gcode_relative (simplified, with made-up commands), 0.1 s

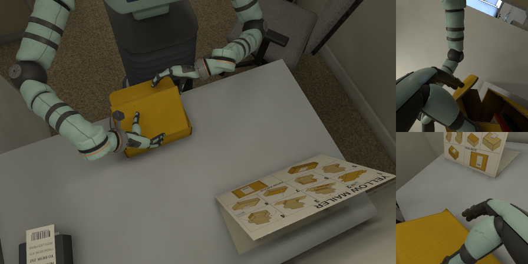R 494 -152 968, -69 52 -50, 72 51 -47, 81, tips 12 -11 103, 17 89 104, 4 90 106. L 378 -59 954, 15 -63 -76, 29 77 -57, 81, tips 12 11 103, 18 -80 106, 3 -89 105. Base. Camera 844 -183 1760, -33 19 -93, 36 93 6

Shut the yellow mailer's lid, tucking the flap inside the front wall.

T1 G91 G1 X3.1 Y3.6 Z-1.7 A-1.1 B3.6 C-1.7 S80.1
